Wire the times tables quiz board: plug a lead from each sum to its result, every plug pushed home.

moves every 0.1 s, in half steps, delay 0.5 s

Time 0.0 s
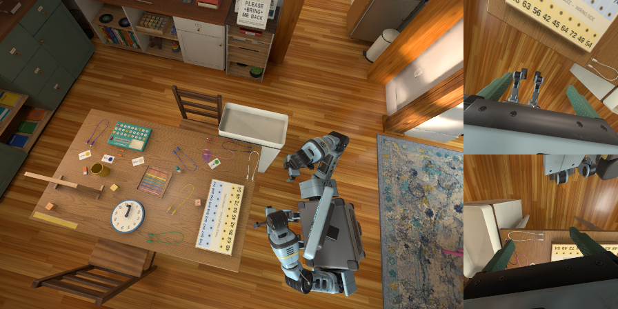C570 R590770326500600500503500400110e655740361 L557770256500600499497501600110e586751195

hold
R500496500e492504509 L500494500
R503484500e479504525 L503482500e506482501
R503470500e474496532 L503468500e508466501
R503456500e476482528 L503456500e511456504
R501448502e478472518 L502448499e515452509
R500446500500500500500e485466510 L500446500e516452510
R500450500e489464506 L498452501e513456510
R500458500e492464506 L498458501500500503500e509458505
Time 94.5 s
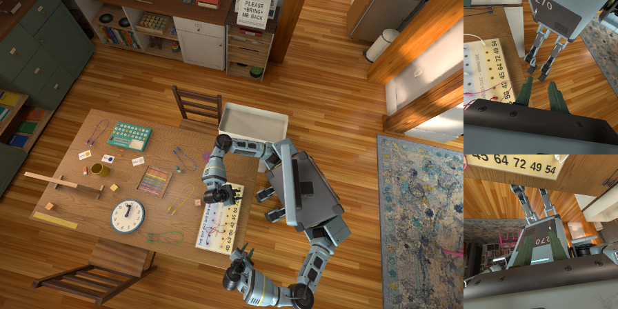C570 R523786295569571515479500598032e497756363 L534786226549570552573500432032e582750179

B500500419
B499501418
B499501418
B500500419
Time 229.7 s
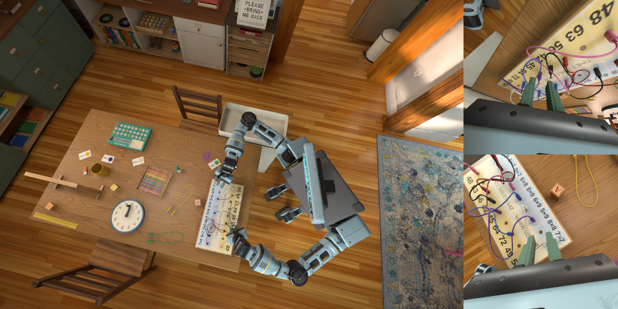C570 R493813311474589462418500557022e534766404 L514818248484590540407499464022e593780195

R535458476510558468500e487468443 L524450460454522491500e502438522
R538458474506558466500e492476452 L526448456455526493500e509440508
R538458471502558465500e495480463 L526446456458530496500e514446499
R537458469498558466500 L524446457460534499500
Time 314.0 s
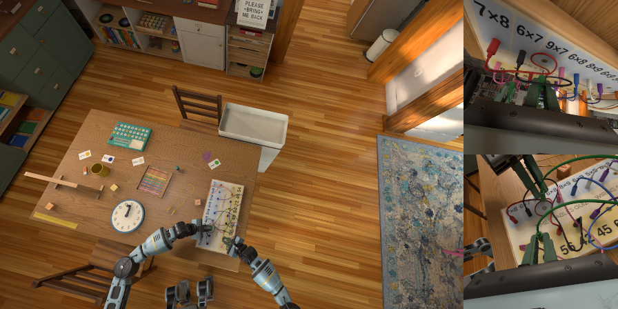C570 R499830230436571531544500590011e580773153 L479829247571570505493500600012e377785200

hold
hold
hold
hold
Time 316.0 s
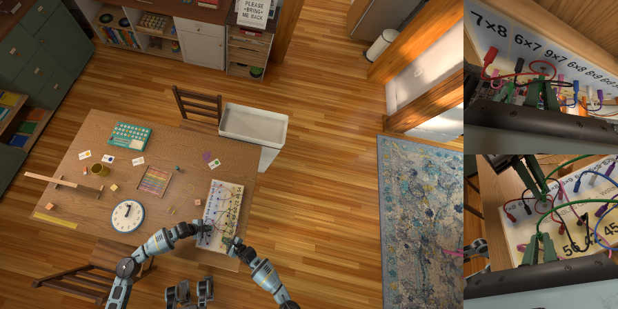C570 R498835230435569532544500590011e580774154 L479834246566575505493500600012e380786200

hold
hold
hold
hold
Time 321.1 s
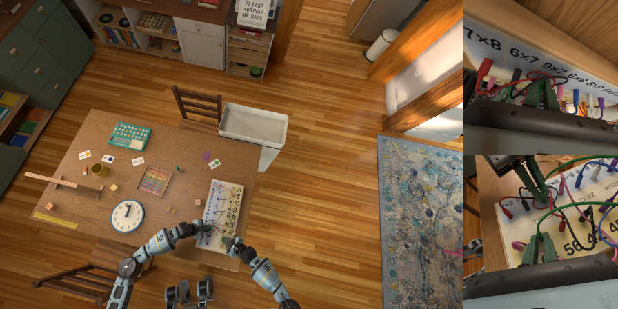C570 R498839230434567533544499590011e580775155 L479839246567574505493500600012e380790199

hold
hold
R500496500
hold
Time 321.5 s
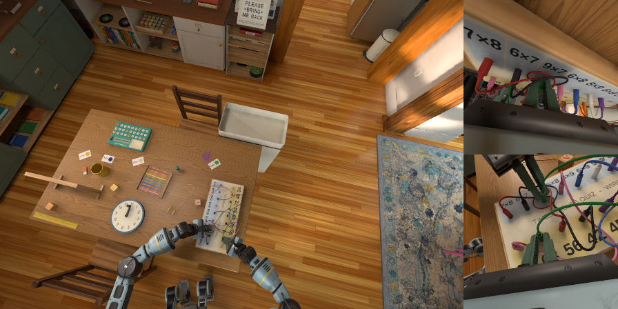C570 R498839230435569532544500590011e580775155 L479839246567574505493500600012e380790199

R500494500
hold
hold
R499500498500500500500 L499498498
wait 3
R500500500 L500500500
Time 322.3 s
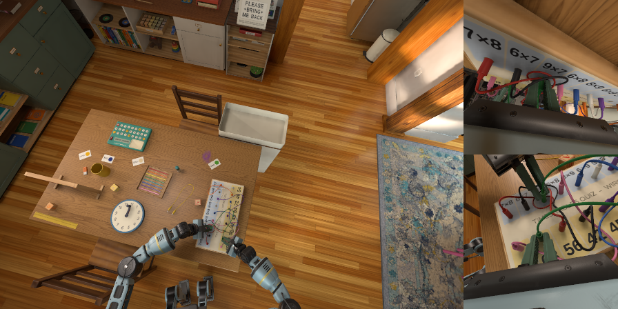C570 R498839230435569532544500590011e580775155 L479839246567574504493500600012e380790199

hold
hold
hold
R500500500500500500510 L500500500500500500510
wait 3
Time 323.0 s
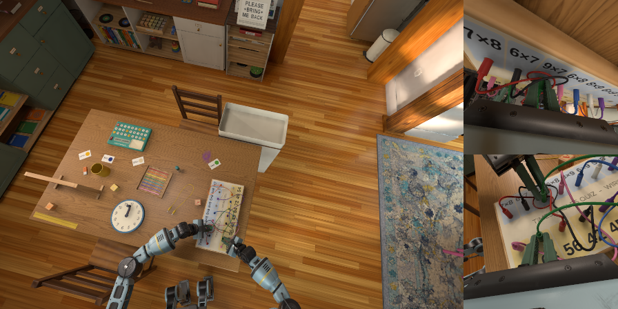C570 R498839230435569532544500590011e580775156 L479839246567574505493500600012e380790199

R502498499 L494494499
R509488495 L477476498
R516478492 L457452499
R523472487 L438432497499500506500
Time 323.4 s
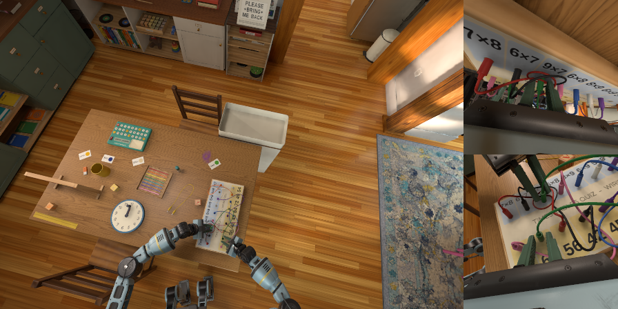C570 R498839230435569532544500590021e580775156 L479839246567574504493500600022e380790199

R527466483 L428424495499502514500
R536460481 L432430494499508527500
R540458480500502500500 L440442490499512543500e505416503
R539460481499506496500 L440444487499520552500e528404500
R533464483494508489500 L435442484502526558500e537410495
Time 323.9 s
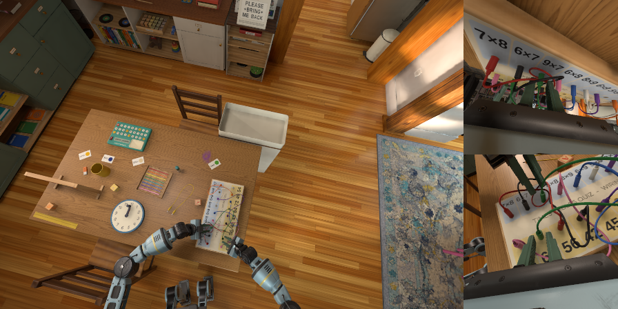C570 R500837229435569532544500590021e580774153 L475834246567574505493500600021e374787200

R523466487491512486500 L428446482506534557500
R514468491490516485500 L419454481509540555500
R505466493488518482500 L415464482511546551500
R499464493483520480500 L416470484514550545500
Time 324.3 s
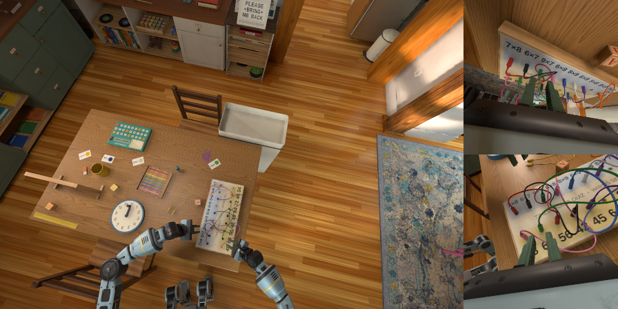C570 R508828225435569533545500589021e581771143 L460820244552586502498500600022e367773201

R493462495482522478500 L419474487518554540500e470450486
R489462496482524478510 L425478487518556534510e460452483
R482464494481524480500 L429480489520556527500
R476466494481524480500 L433480491522558523500
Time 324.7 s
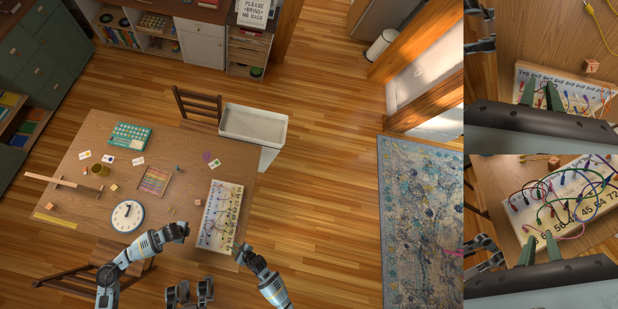C570 R513821223445576534552500585021e582769137 L445808241513599498521499598022e373756200

R469470494478524479500 L438480494521560519500
R465476492476524481500 L444482492521562516500
R464478491476524484500 L447484492520562512500e416482468
R464478491476524484500 L451484491518562509500e410490463
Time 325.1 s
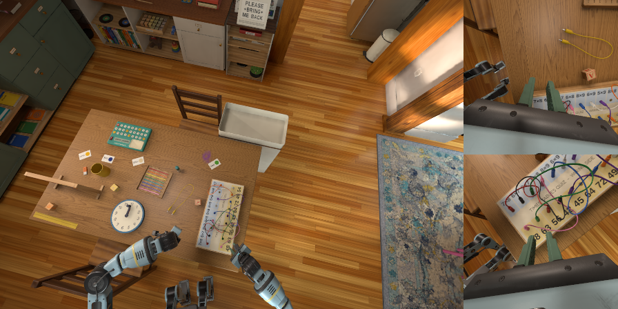C570 R512813221463588532565500576028e581769144 L428802237485598511557499582031e367746197

R461480491476524484500e454488592 L454486491518564506500e405500457
R460482489474522485500 L457488492517564502500
R460480489474522488500 L458486490516564500500
R457482489474524488500 L463488489514566499500
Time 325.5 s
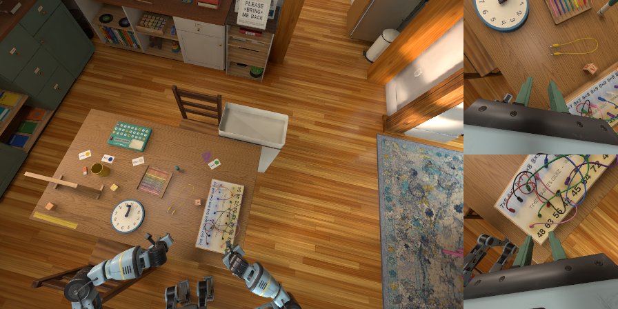C570 R506806220482596522578500563031e577771164 L414798235481592535587499549032e351741192

R457482489474524488500e446476563 L464488488512566498500
R457482489473524489500 L464488488510566497500
R457482489472522492500 L467490486509564495500
R457484489474522493500 L469492484509564495500
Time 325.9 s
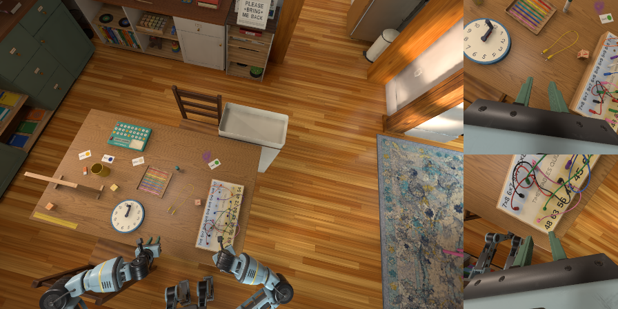C570 R498802218496600507588500548031e568769183 L404795233499585552600500503032e331741182

R457484489475522495500 L469492484506564495500
R457484489473522496500 L470490483505562496500
R457484489472522497500e471442511 L470490483505564496500e478558479
R455482490473524499500 L468492480503566495500e488556492
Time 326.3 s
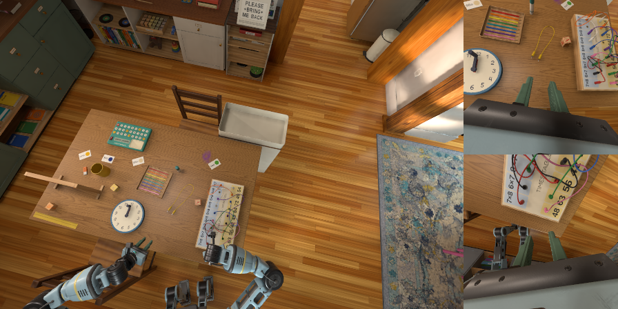C570 R489798215505599487595500532031e556765196 L396792231527580554590500456032e311749168

R453480490473524499500 L465494477503568495500e497542503
R450484490472522500500 L467492478502568496500e505522512
R454484491473522502500 L468494480500568497500e513518525
R457480492475522505500 L467490478502568496500e518506532
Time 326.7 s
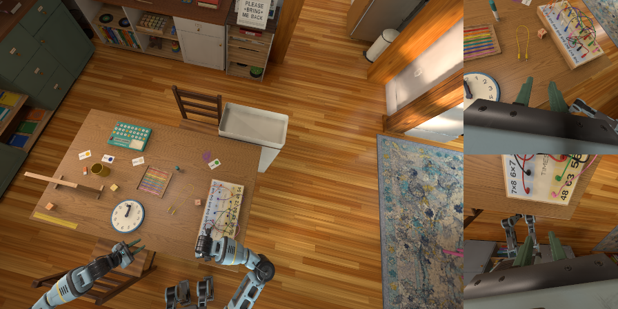C570 R480794212506594467599500516031e546763204 L390790227552576539560499420032e301758157

R461488491477520503500 L465496477500566497500e522504536
R462488492480516504500 L467494478499564498500e525502536
R466488494484514503500 L466494481499556498500e526496538
R471490496487512503500 L467496486500546500500e520490527
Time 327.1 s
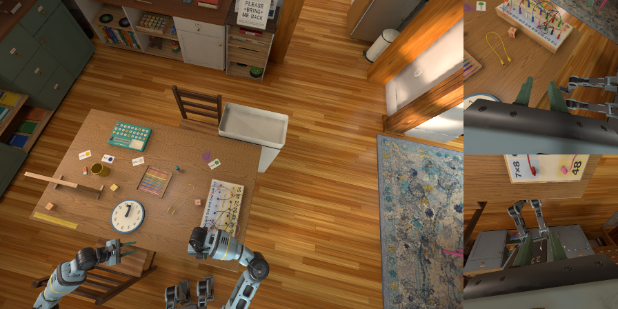C570 R471791210501587450600499501031e539757208 L383789223567573515522500402032e300767157

R482494497491506502500 L478498489500530500500e511492514
hold
L499500498
R500502500
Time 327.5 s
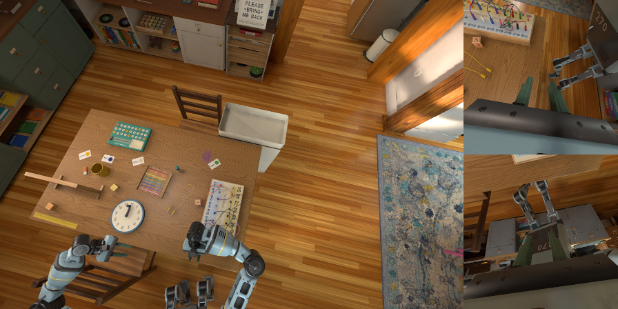C570 R461787208490575435599500484031e535757210 L375787218567571477467500405032e304769164

L500500500
hold
R500502500
hold
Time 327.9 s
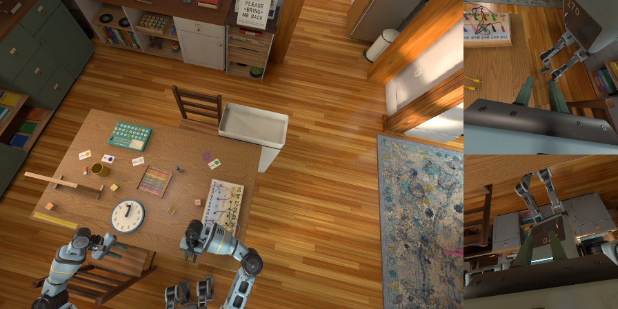C570 R457786207485571431598500479031e533758211 L370786216560570462447500416032e307767168

R500502500
hold
hold
hold
B506502493
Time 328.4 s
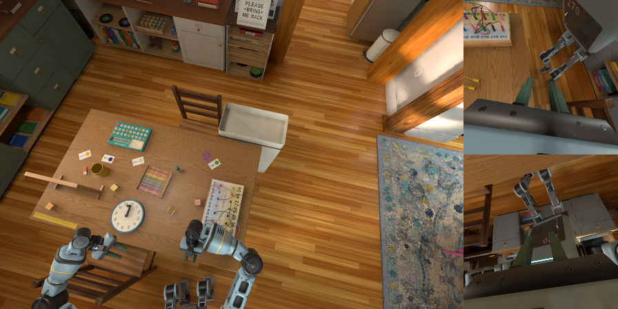C570 R456786207485571431598500479031e533758211 L370786216560571462447500415032e307767168

B517506480
B532510464
B544513450
B553515440
B557516435
B557516436
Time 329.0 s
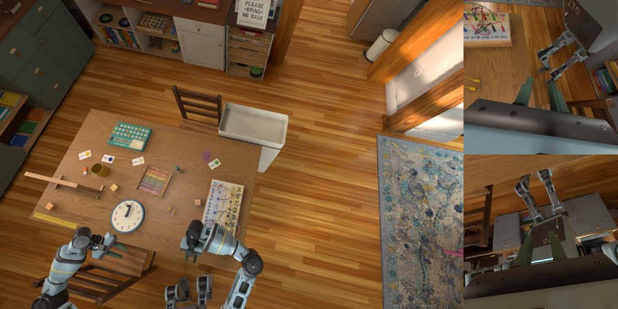C570 R457786208484571431597500478031e534758211 L371786217559571462446500416032e307767169

B552515441
B544513450
B532510462
B518505478
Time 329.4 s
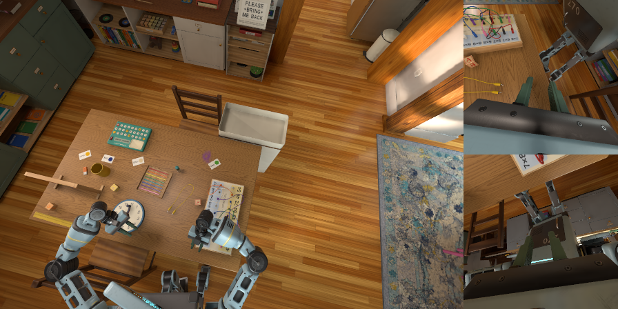C570 R464786223474571434593500463031e540758214 L380786246553571453433500425032e310767203

hold
hold
hold
hold
